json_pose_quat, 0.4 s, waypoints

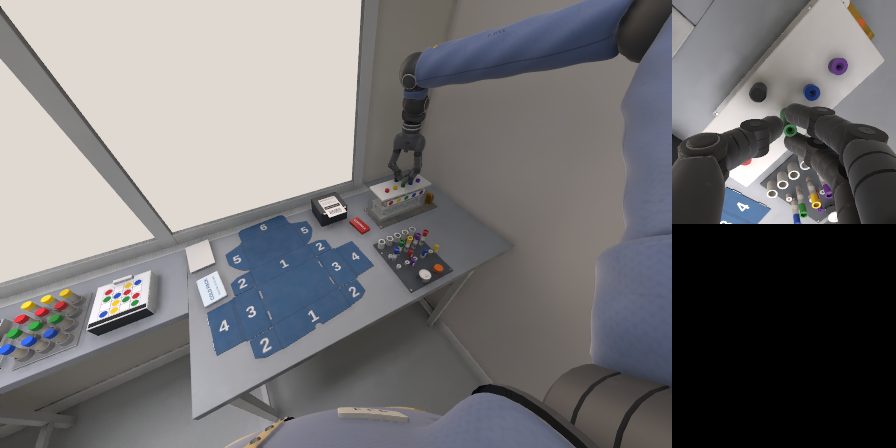R 850 -387 178, -4 -5 -100, -52 -85 7, 0, tips 0 -12 177, 15 10 178, -15 11 178. Base. Camera 138 -18 668, 70 -10 -71, -14 -99 0
{"arm": {"position": [0.850, -0.387, 0.178], "rotation": [0.031, 0.963, -0.269, -0.011], "gripper": 0.000, "thumb": [0.000, -0.012, 0.177], "index": [0.015, 0.010, 0.178], "middle": [-0.015, 0.011, 0.178]}, "base": [0.000, 0.000, 0.000]}

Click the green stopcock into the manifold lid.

{"arm": {"gripper": 0.016, "thumb": [0.000, -0.019, 0.177], "index": [0.015, 0.018, 0.178], "middle": [-0.015, 0.019, 0.178]}}
